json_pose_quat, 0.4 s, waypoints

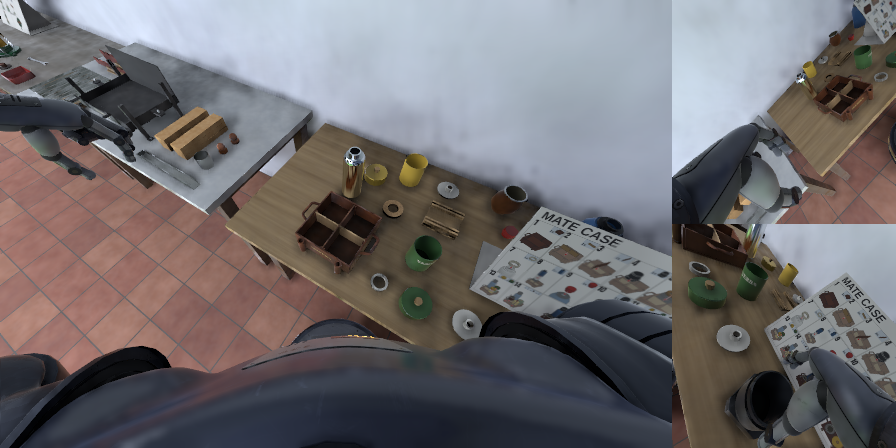R 50 -507 115, 1 0 -100, 100 -2 1, 96, tips 15 -12 123, 24 106 124, 6 106 125, -10 40 66, -21 39 60. L 456 390 402, 1 0 -100, -64 77 0, 53, tips 15 -13 125, 24 -80 126, 7 -81 126, -10 -40 66, -22 -39 59. Base. Head -5 60. Camera 117 -5 704, 50 -4 -87, -9 -100 0
{"right": {"position": [0.050, -0.507, 0.115], "rotation": [0.002, 0.715, 0.699, 0.001], "gripper": 0.096, "thumb": [0.015, -0.012, 0.123], "index": [0.024, 0.106, 0.124], "middle": [0.006, 0.106, 0.125], "ring": [-0.010, 0.040, 0.066], "little": [-0.021, 0.039, 0.060]}, "left": {"position": [0.456, 0.390, 0.402], "rotation": [0.003, -0.343, 0.940, 0.000], "gripper": 0.053, "thumb": [0.015, -0.013, 0.125], "index": [0.024, -0.080, 0.126], "middle": [0.007, -0.081, 0.126], "ring": [-0.010, -0.040, 0.066], "little": [-0.022, -0.039, 0.059]}, "base": [0.000, 0.000, 0.000], "head": [-0.085, 1.047]}

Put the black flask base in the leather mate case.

{"right": {"position": [0.049, -0.507, 0.079], "rotation": [0.003, 0.715, 0.699, 0.001], "middle": [0.006, 0.107, 0.125]}, "left": {"index": [0.024, -0.081, 0.126], "little": [-0.022, -0.039, 0.060]}}
